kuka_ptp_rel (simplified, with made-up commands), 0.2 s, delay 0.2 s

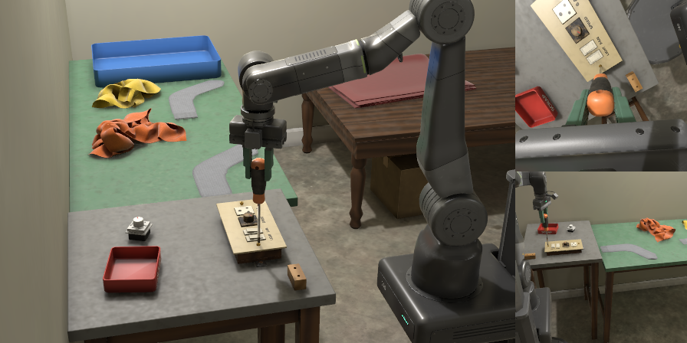R joints 9 16 88 0 76 109, 452 -126 217, 0 0 -100, -89 47 0, 31. Torso joints 385. Base. Camera 758 1290 960, -19 -87 -45, -98 22 -1

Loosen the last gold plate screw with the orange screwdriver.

PTP_REL {A1 0.06, A2 0.07, A3 0.12, A4 0.03, A5 -0.23, A6 -23.49}
GRIP(21.6)
